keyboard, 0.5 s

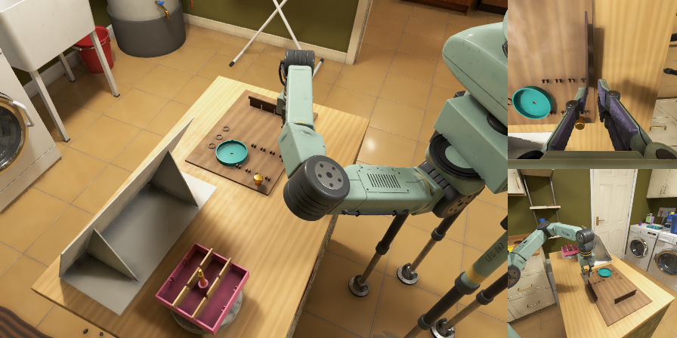R 112 757 765, 0 100 -1, 87 -1 -49, 18. Base. Camera 861, 0 76 65, 100 0 0

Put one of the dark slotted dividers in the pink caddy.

> d36 f12 w83
